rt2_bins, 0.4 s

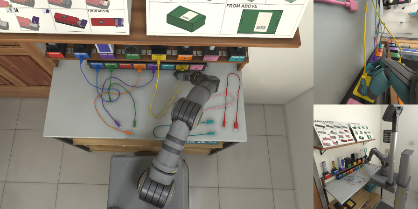R 598 -114 30, 71 2 -70, -3 100 0, 6, tips 14 26 90, 15 51 92, 6 38 53. Base. Camera 86 -4 1145, 29 1 -96, 2 -100 0

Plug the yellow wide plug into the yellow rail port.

0 129 128 128 128 128 128 255 129 133 124 130 123 124 128 128 128 128 128 128
